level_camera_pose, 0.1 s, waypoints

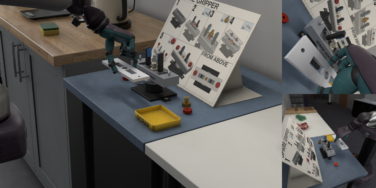R -44 473 1334, 21 91 -35, 85 0 52, 34, tips 15 12 125, 15 77 126, 6 45 63, -10 43 56, -22 42 51. Base. Camera 577, 0 39 92, 100 -1 0
R489618583521591465585500552034t500500500i500500500m500500500r500500500l500500500 B500500500

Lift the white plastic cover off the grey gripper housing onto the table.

R486633581521591465585501553019t501522497i502479496l501499500
